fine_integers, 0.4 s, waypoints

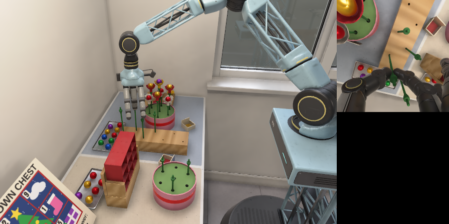R 771 -94 207, -3 9 -100, -33 94 9, 0, tips 0 -14 175, 30 103 173, 0 10 178, -30 103 173. Base. Camera 473 820 786, 13 -83 -54, -99 -16 0
77067,-9401,20699,5290,-30790,-1461,0,0,-1368,17510,3034,10346,17266,0,953,17758,-3034,10338,17280,0,0,0

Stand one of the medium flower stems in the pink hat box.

75981,-5601,28273,5430,-30757,-1347,0,0,-61,16902,3034,9511,17594,0,-1251,16690,-3034,9897,17481,3,-2,0
